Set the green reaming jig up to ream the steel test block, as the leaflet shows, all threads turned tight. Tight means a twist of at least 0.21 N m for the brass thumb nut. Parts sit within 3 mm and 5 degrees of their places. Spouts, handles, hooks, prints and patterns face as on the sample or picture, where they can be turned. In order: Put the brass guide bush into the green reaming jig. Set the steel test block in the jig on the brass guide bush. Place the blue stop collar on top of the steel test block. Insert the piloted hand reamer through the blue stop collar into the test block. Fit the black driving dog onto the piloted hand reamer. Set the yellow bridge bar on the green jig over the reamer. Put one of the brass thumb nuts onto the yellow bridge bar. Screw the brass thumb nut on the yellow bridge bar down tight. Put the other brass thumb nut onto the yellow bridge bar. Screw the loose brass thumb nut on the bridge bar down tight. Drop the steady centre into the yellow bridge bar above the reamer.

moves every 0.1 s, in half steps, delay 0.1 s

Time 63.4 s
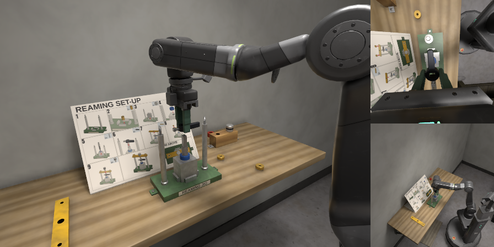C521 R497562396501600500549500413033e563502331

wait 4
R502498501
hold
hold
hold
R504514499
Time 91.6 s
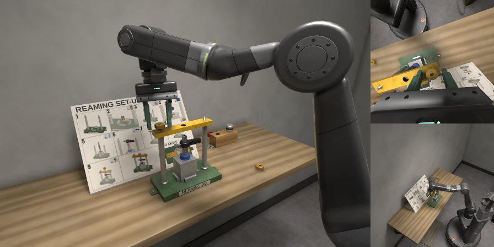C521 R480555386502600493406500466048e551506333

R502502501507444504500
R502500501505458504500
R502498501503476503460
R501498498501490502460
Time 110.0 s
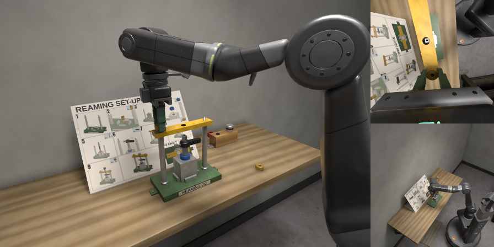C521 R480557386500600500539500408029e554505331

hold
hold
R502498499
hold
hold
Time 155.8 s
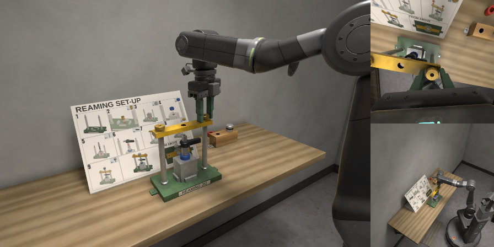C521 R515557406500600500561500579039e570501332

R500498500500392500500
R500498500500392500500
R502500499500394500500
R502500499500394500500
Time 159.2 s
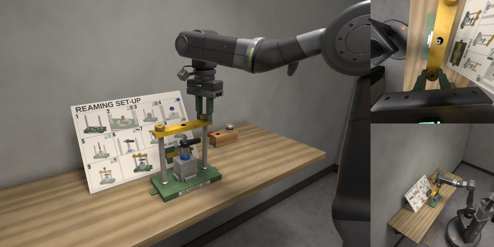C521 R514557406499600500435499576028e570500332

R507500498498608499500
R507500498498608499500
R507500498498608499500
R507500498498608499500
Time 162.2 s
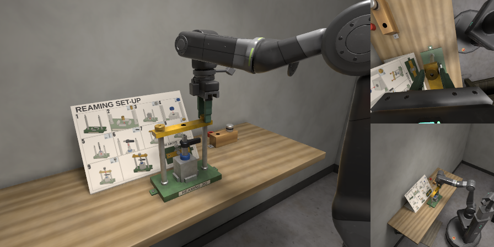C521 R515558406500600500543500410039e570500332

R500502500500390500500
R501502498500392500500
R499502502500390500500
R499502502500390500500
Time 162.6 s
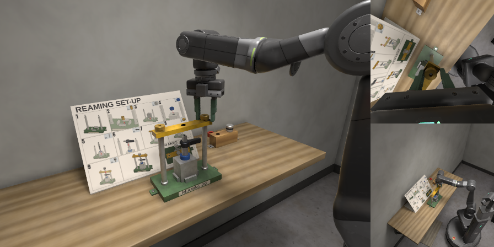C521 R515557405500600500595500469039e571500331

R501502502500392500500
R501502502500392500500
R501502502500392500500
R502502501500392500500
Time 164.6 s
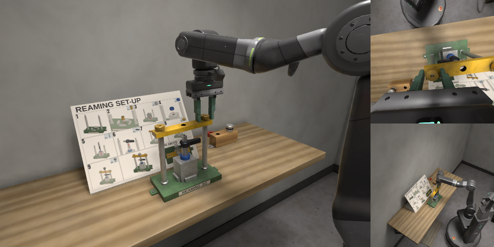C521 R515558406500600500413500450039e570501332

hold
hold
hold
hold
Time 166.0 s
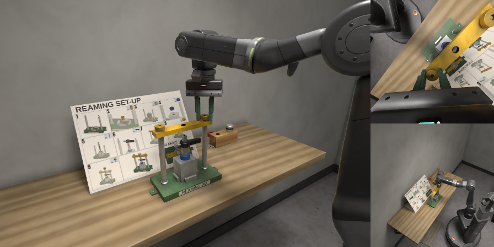C521 R514558406500600500406500533029e570501332

R504502499500610500500
R506502500500612500500
R507502498500612500500
R507502498500610500500
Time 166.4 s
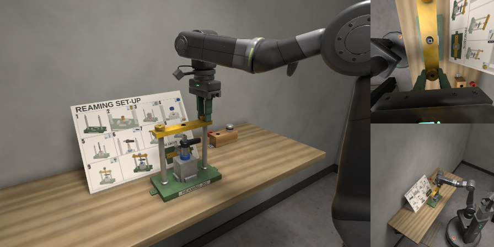C521 R514557406500600500459500591029e570501332

R505502497498610499500
R505502497498610499500
R505502497500610500500
R505502497500612500500
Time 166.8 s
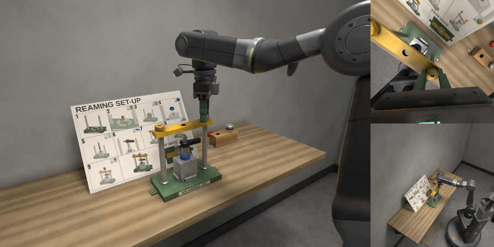C521 R514557406500600500538500593028e570501332

R505504497498612499500
R505504497498610499500
R505504497498610499500
R505504497500610500500
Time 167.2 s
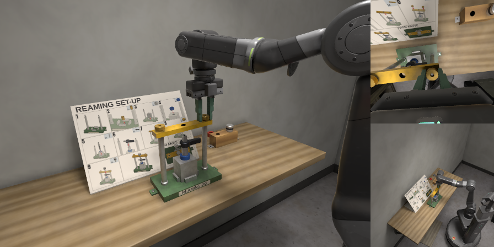C521 R514557406500600500593500536028e570501332

R505504497500610500500
R505504497498612499500
R505504497498614499500
R504504499500612500500
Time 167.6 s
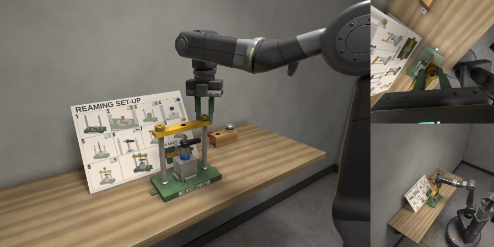C521 R514558406500600500591500458030e570501332

R506504500500612500500
R505504497500610500500
R503504497500598500500
R503504497500578500510
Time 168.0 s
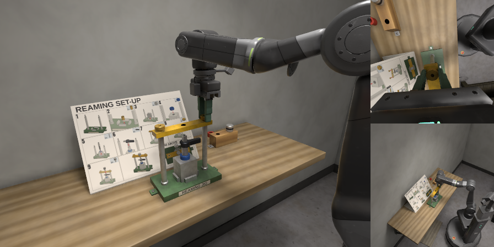C521 R515557406500600500533500405029e570501332

R503504497500546500500
hold
hold
hold
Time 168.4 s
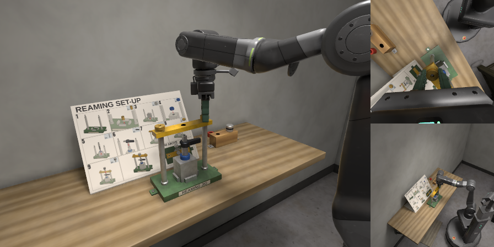C521 R515558406500600500498500400029e570501332

hold
hold
hold
R502504501500474500500
R502504501500442500500
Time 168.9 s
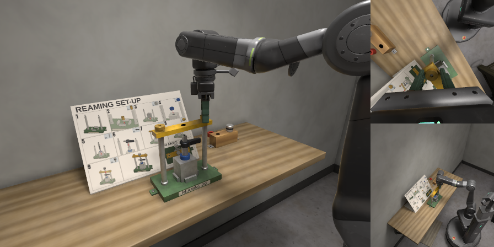C521 R515558405500600500497500400039e570501332

R500504500500418500500
R502504501500404500500
R500504500500396500500
R499504498500394500500
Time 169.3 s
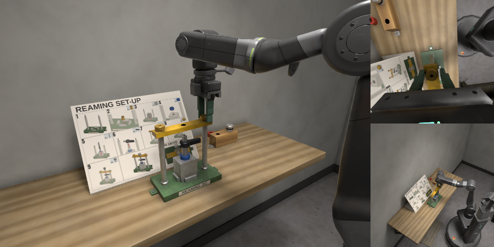C521 R515558406500600500551500414040e570501332

R499504496498394499500
R501504498498394499500
R502504501498394499500
R502504499500394500500
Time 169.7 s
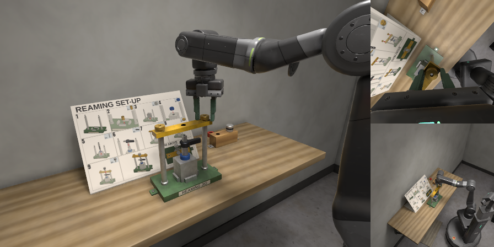C521 R515558406500600500597500476039e570501332

R502504499500394500500
R502504501500394500500
R501504502500394500500
R501504502500394500500
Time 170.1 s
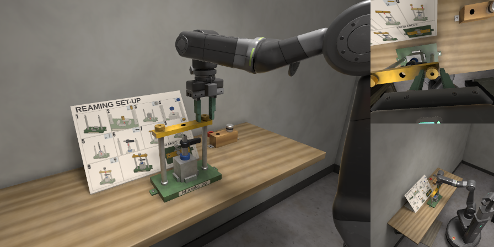C521 R515558405500600500585500553039e570500332

R502504501500394500500
R500504500500394500500
R500504500500394500500
R500504500500394500500
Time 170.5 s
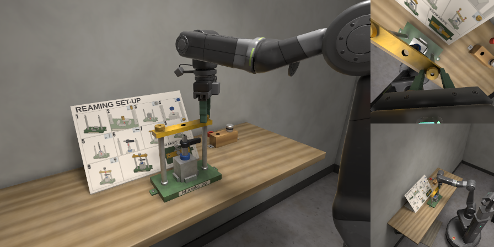C521 R515558406500600500522500597039e570501332

R500504500500394500500
R501504498500394500500
R499504498500394500500
R499504498499394502500
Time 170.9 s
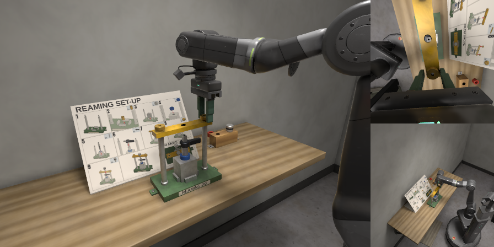C521 R515558406500600501446500584040e570501332

R499504496498394499500
R500504500500394500500
R501504502500394500500
R502504499500396500500
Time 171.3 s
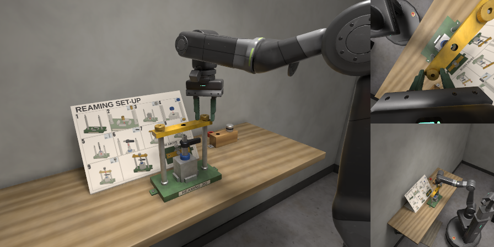C521 R515557406500600500402500521039e570501332

R502504501500410500500
R502504499500428500461
R502504499500458500500
hold
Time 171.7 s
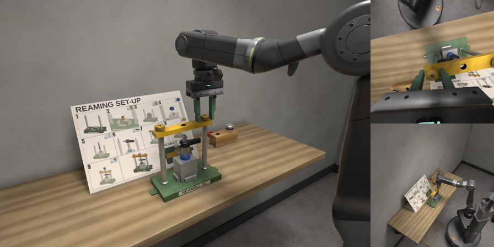C521 R515558406500600500410500456039e570501332

R502504499500498500500
hold
hold
hold
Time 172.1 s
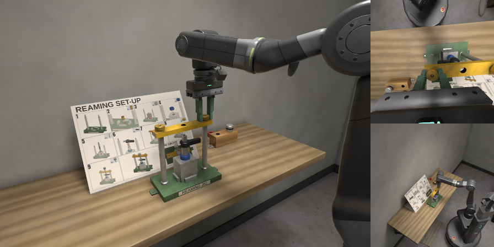C521 R515558406500600500413500450029e570501332

hold
R502504499500530500500
R502504499500562500500
R502504501500588500500
R502504501500604500500
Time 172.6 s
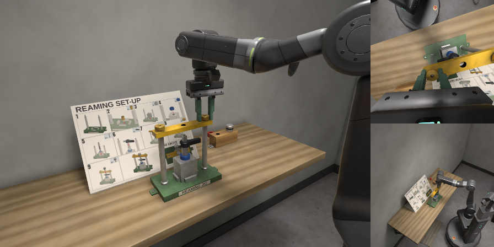C521 R515558405500600500403500477029e570500332

R504504501500610500500
R504504499500612500500
R504504499500614500500
R504504499500612500500
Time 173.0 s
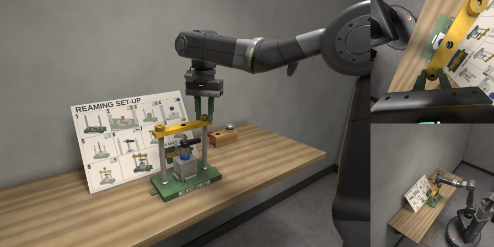C521 R514558406500600500415500553029e570501332

R506504500500612500500
R505506497500612500500
R503506497500612500500
R503506497500612500500
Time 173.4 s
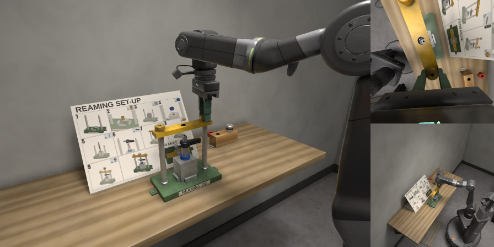C521 R515558406500600500480500598030e570501332

R503506497500614500500
R502506499500612500500
R501506498500612500500
R501506498500612500500
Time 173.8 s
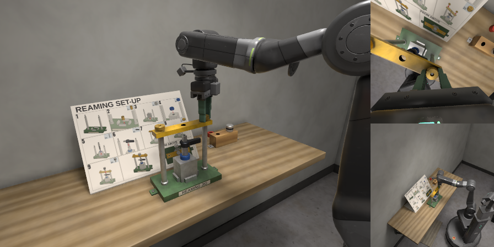C521 R515558406500600500558500582029e570501332

R500506500500612500500
R501506502500614500500
R502506501500612500500
R504506501500612500500
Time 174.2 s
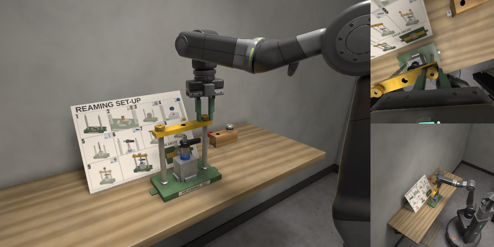C521 R514558406500600500599500515030e570501332

R504506499500614500500
R504506499500612500500
R506506502500614500500
R506506500500612500500
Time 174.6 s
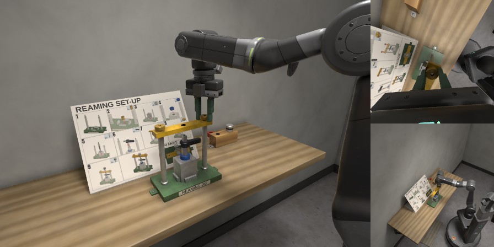C521 R514558406500600500579500438029e570501332

R505506497500612500500
R503506497500610500500
R505506497500596500500
R505506497500578500500
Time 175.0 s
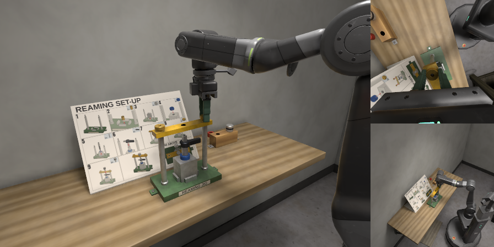C521 R514558406500600500512500401030e570501332

R503506497500548500500
hold
hold
hold
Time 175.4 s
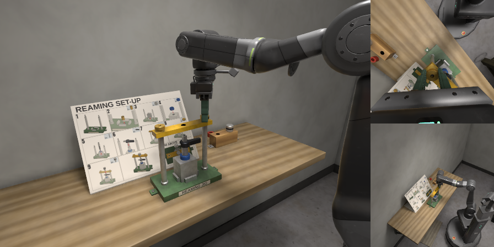C521 R515558406500600500484500401028e570501332

R501506498500514500500
R501506498500522500500
R501506498500518500500
hold
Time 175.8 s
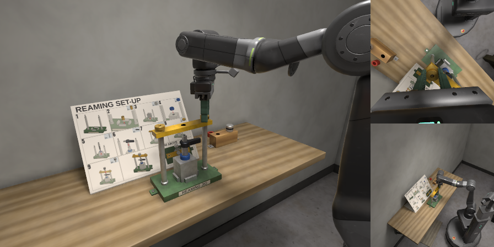C521 R515558406500600500477500403028e570501332

hold
R501506498500504500515
hold
hold
hold
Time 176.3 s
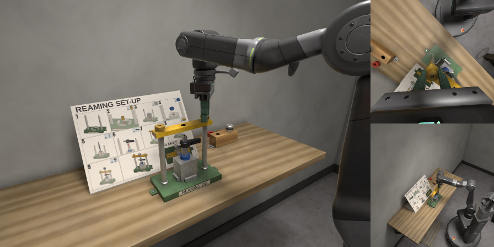C521 R515558406500600500475500403032e570501332

hold
hold
R499490496
R504474495499498498515
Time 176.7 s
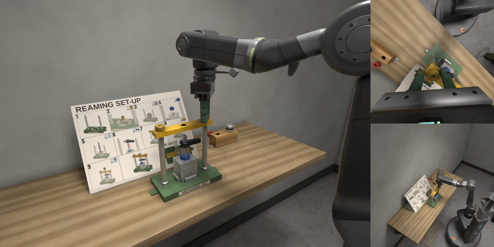C521 R515557406500600500475500403043e570501332

R526460495499484496500
R551456497498470491500
R570460511500458485500
R579472530500448479500
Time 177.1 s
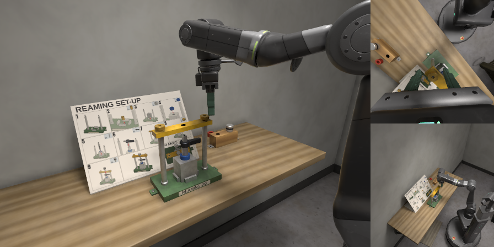C521 R522550406505600499490500400057e572500331

R576492552503440478500
R567508568505434476500
R554522577508432475500
R542532582511430478500
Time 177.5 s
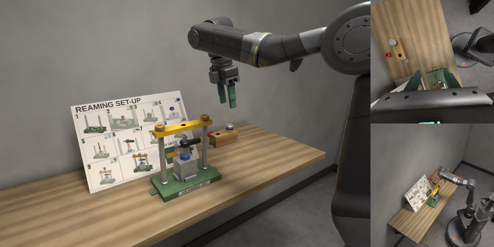C521 R537549418520598508536500407057e572501334

R533536583515430479500
R527538583518432480500
R522540580519432485500
R521538577521434487500
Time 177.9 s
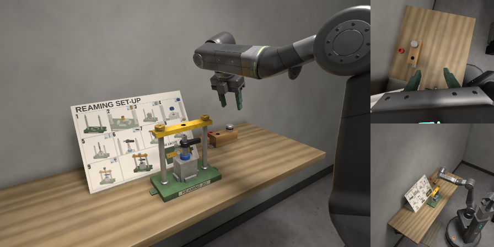C521 R544557436525592530577500437057e572501337

R518536572522438490500
R515538569521442494500
R513538567520444496500
R514538565521444498500
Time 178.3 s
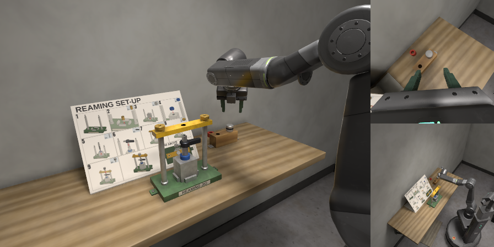C521 R547565452512585552597500478057e574501338

R514540563520446502500
R513544560518450503500
R513544554518456503500
R512542543516464503500
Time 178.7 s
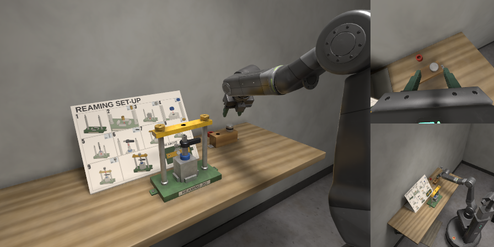C521 R550575466489577563599500516057e577502342

R505538526511474503500
R498532514506484502500
R497518503
R500504500502498501500
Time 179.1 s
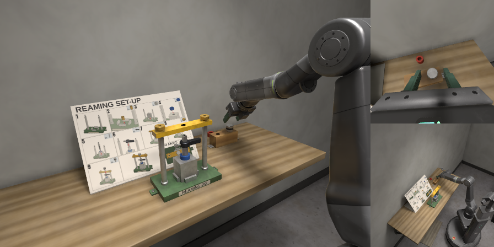C521 R551583471477572565594500533057e577504348

hold
hold
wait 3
R499498498
hold
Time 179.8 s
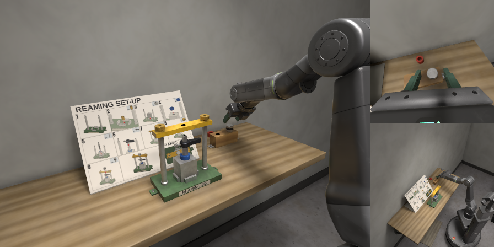C521 R551583471477572566594500533057e577504349

hold
hold
R499512502
R496528507
R495540511
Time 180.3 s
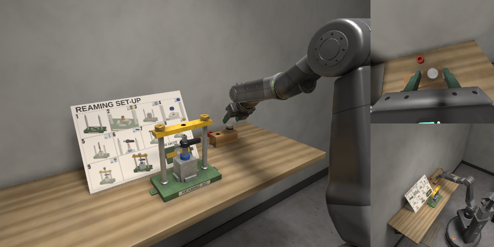C521 R550584471477572566594500533057e577504349

R495542511
R497534510
R498522506
R499510502
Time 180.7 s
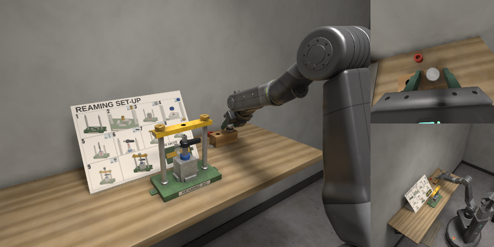C521 R549592474477572566594500533057e575507355

hold
hold
R501498496500500500460
R502498499500500500460
